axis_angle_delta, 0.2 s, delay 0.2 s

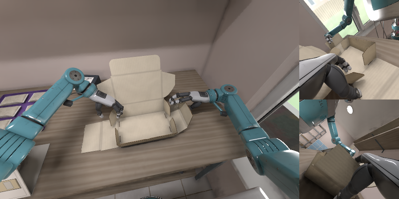R 485 -228 90, 9 71 -69, 9 69 72, 96, tips 15 -12 123, 21 106 124, 4 106 125. L 517 96 70, -14 0 -99, 17 99 -3, 63, tips 15 -4 124, 21 -81 125, 5 -84 125. Base. Head -11 48. Camera 147 -16 557, 66 -13 -74, -20 -98 0

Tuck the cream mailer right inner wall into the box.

right thumb: 0.0 0.1 0.0; index: 0.0 0.0 0.0; middle: 0.0 0.0 0.0
left position: -0.5 -0.3 -0.2; rotation: 0.07 -0.90 0.43 4.0; gripper: 4.7; thumb: 0.0 -1.0 0.0; index: 0.0 0.8 0.0; middle: 0.0 0.8 0.0
base: 0.0 0.0 0.0
head: 0.1 0.0
